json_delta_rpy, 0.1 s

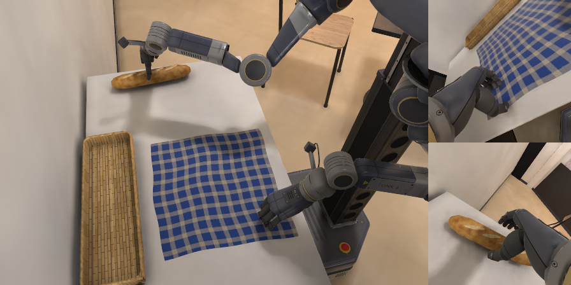R 619 -397 67, 17 1 -98, 4 -100 0, 74, tips 15 2 125, 21 91 125, 4 92 125, -13 92 121, -28 93 108. L 338 224 15, 0 0 -100, -100 5 0, 45, tips 15 -17 124, 21 -77 125, 4 -77 125, -12 -78 122, -27 -80 109. Base. Camera 606 608 904, -14 -59 -79, -97 23 0

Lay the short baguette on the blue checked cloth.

{"right": {"position": {"x": -0.7, "y": -0.7, "z": -11.5}, "grip": 0.73, "thumb": {"thumb_x": -0.1, "thumb_y": 2.9, "thumb_z": 0.0}, "index": {"index_x": 0.1, "index_y": -3.7, "index_z": 0.1}, "middle": {"middle_x": 0.0, "middle_y": -4.2, "middle_z": 0.0}, "ring": {"ring_x": -0.1, "ring_y": -5.3, "ring_z": 0.2}, "little": {"little_x": -0.1, "little_y": -7.2, "little_z": 0.6}}, "left": {"thumb": {"thumb_x": 0.5, "thumb_y": 0.0, "thumb_z": 0.9}}}
